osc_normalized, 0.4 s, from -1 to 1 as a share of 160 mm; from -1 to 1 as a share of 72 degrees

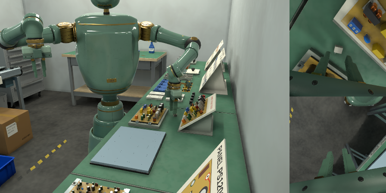R 447 -346 1066, 0 0 -100, -21 98 0, 23. L 467 279 837, 0 -1 -100, 100 -4 0, 38. Base. Camera 1541 -161 1306, -91 24 -32, 26 97 0

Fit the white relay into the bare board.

[0.000, 0.000, 0.000, 0.000, 0.000, 0.000, 0.58, -0.006, 0.008, -0.034, 0.000, 0.000, -0.007, 0.31, 0.000, 0.000, 0.000]
